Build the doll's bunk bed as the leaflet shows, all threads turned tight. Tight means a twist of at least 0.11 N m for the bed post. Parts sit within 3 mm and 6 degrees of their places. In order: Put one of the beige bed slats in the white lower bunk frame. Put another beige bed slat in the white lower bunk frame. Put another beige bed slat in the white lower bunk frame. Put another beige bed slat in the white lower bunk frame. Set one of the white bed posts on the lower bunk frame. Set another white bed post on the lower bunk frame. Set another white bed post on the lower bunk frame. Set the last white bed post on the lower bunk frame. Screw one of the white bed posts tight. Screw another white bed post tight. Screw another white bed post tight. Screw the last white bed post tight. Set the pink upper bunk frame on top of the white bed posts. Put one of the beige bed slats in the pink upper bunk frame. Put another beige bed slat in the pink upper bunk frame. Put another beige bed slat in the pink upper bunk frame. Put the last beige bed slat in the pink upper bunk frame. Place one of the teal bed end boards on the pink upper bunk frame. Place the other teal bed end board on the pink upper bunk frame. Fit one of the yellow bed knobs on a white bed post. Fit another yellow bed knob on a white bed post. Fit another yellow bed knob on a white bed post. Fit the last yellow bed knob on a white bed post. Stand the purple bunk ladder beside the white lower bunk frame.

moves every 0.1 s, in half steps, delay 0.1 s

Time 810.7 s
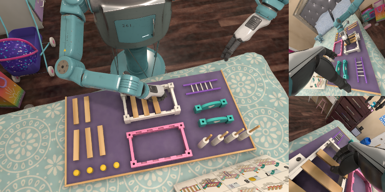C563 R506701348499600501597501523020t514530624i523564625m507564625e419665365 L582648375500600500573500568096t515512623i524395624m506394625e616636448

hold
hold
R500498502500506498500
R501498504499510496500
R500500502500508498500
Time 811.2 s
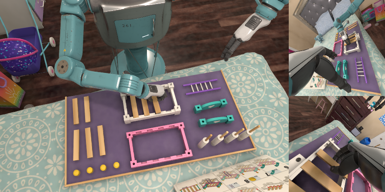C563 R507701348500600500598500520020t514530624i523564625m507564625e418665366 L582648375500600500573500568096t515512623i524395624m506394625e616636448

hold
Rt501510497i500496499
hold
hold
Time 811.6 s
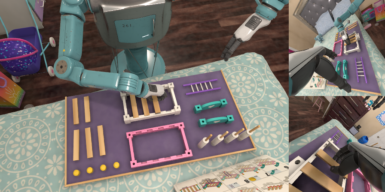C563 R507701349500600500598499518020t514530624i524564625m507564625e418665366 L582648375500600500573500568096t515512623i524395624m506394625e616636448

R500504498
R500506498
R500508500
R500508500
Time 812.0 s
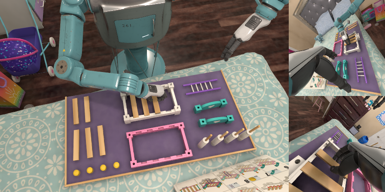C563 R507702348500600500598499518020t514530624i524564625m507564625e418666366 L582648375500600500573500568096t515512623i524395624m506394625e616636448

hold
R500502500
hold
Rt502510498m499494498
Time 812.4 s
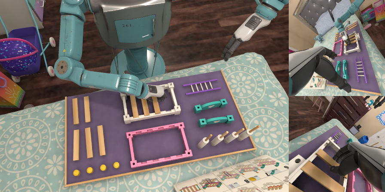C563 R507703348500600500598499518020t514530624i524564625m507564625e418666366 L582648375500600500573500568096t515512623i524395624m506394625e616636448

hold
R500504500
R500508500
R500508500
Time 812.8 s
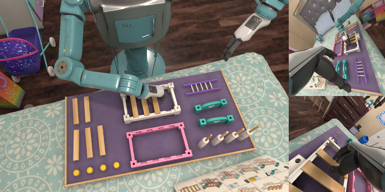C563 R507704348500600500598500518020t515529624i524564625m506564625e418667366 L582648375500600500573500568096t515512623i524395624m506394625e616636448

R500506500t501508498i500497499m500496499
Rt500503500i500499500m500499500
Rt500499500i500501500m500501500
Rt500499500i500501500m500501500
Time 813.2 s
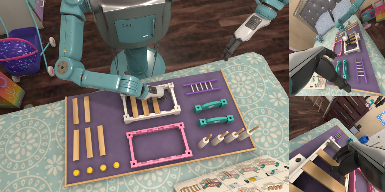C563 R507704348500600500598500518023t514528624i524566625m506566625e418667366 L582648375500600500573500568096t515512623i524395624m506394625e616636448

Rt500498500i500502500m500502500
Rt500498500i500503500m500502500
Rt500496500i500504500m500504500
hold
Rm500503500
R498496500i500501500
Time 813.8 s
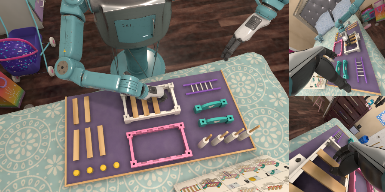C563 R507704348500600500598499518030t514524624i524569625m506569626e418667366 L582648375500600500573500568096t515512623i524395624m506394625e616636448

R492480500t501498500i500502500m500502500
R481464497
R446468496
R411482494500498500500e422488508
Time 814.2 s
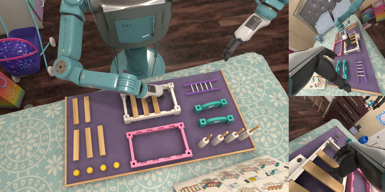C563 R503699348501600500598499518034t515523624i524571625m506571626e413665366 L582648375500600500573500568096t515512623i524395624m506394625e616636448

R384494489
R372500489
R368502488502498502500
R366502489
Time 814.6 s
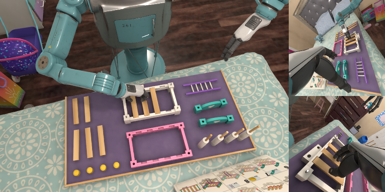C563 R478698346501600500598499518034t515522624i524571625m506572626e391664372 L582648375500600500573500568096t515512623i524395624m506394625e616636448

R366500489500498502500
R366500489
R368500488e422470553
R370504490
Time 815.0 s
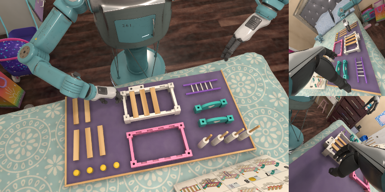C563 R450698344500600500598500519034t515522624i524571625m506572626e372659384 L582648375500600500573500568096t515512623i524395624m506394625e616636448

R382510490
R401518492500498502500
R438532493
R473540497
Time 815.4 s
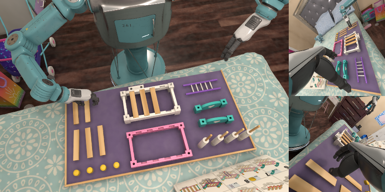C563 R426701342500600500598500520034t515522624i524571625m506571626e364656393 L582648375500600500573500568096t515512623i524395624m506394625e616636448

R492530500
hold
R500502500500500500500
hold
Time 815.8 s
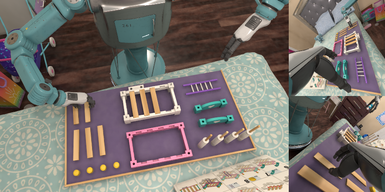C563 R424706342500600500598500520034t515522624i524571625m506572626e364657393 L582648375500600500573500568096t515512623i524395624m506394625e616636448

R502502500
R502514500
R502528500t500504500i500497500m500497500
R500536498t500506500i500495500m500494500
R500532498i500495500
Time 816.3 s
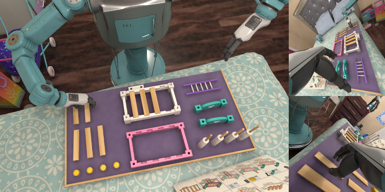C563 R425710342500600500598500520032t515524624i524570625m506570626e364659393 L582648375500600500573500568096t515512623i524395624m506394625e616636448

R500520500t500505500i500495500m500495500
Rt500502499i500499499m500498499
Rt500507498i499497499m500497498
Rt501511497i499496499m500495498
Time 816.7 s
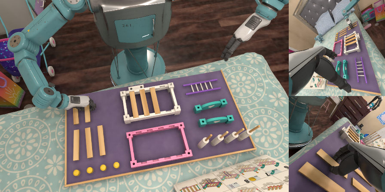C563 R425713342500600500598500520023t515528624i524566625m506565625e365660393 L582648375500600500573500568096t515512623i524395624m506394625e616636448

Rt501511497i499495499
hold
Rm500495498
hold
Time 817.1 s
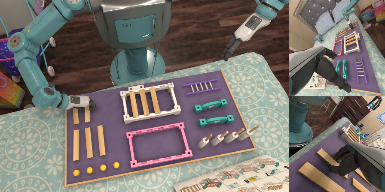C563 R425713342500600500598500520020t516530624i523565625m507565625e365660393 L582648375500600500573500568096t515512623i524395624m506394625e616636448

Rt500509498
hold
hold
hold
R500496500
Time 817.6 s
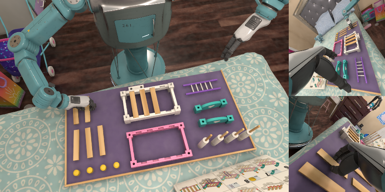C563 R425713342500600500598500520020t515530624i523565625m507565625e365660393 L582648375500600500573500568096t515512623i524395624m506394625e616636448

R500492500
R500484500
R502466500
R508444500
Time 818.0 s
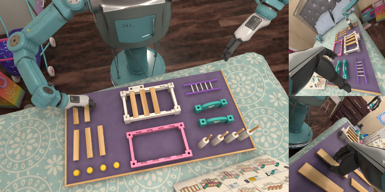C563 R425709342500600500598500520020t515530624i523565625m507564625e364659393 L582648375500600500573500568096t515512623i524395624m506394625e616636448

R533424504e503478485
R562414507e517480470
R593438509e535496457
R616470511
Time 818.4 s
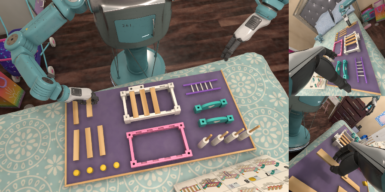C563 R437694343500600500598500520020t515530624i523565625m507564625e368656387 L582648375500600500573500568096t515512623i524395624m506394625e616636448

R630490512
R637496515500502498500
R639498515500502498500
R641500514
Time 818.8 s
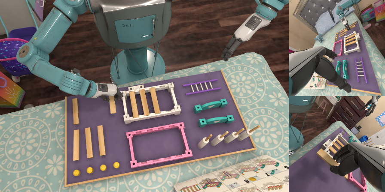C563 R466692346500600500598500519020t515530624i523565625m507564625e385660375 L582648375500600500573500568096t515512623i524395624m506394625e616636448

R641500514e603506452
R639500515e608500459
R639500515e614498468
R637502513500502498500e618498478
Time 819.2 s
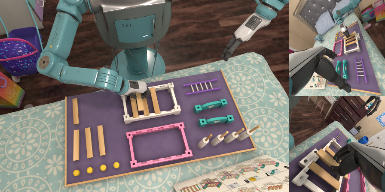C563 R496692348499600500598501520020t515530624i523565625m507564625e409661365 L582648375500600500573500568096t515512623i524395624m506394625e616636448

R626510511e610498488
R606522511
R566536506
R529544503
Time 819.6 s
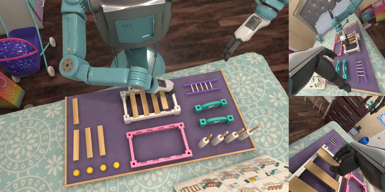C563 R518696351500600500598500519020t515530624i523565625m507564625e428661364 L582648375500600500573500568096t515512623i524395624m506394625e616636448

R506534499
hold
hold
hold
